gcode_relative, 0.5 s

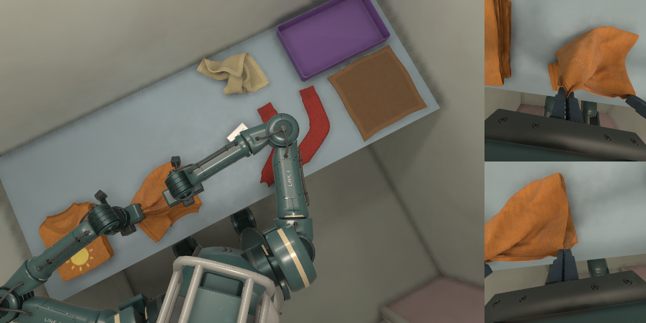R 322 -18 933, -6 11 -99, 2 -99 -11, 2. L 323 146 949, -8 -10 -99, 0 -100 10, 4. Base. Camera 207 -154 2061, 12 -6 -99, -45 -89 0

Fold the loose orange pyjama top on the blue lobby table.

T1 G91 G1 X20.5 Y-1.9 Z19.1 A-0.2 B-2.1 C-0.5 S0.0
T2 G91 G1 X22.8 Y-0.7 Z16.7 A0.4 B-2.3 C0.3 S2.7
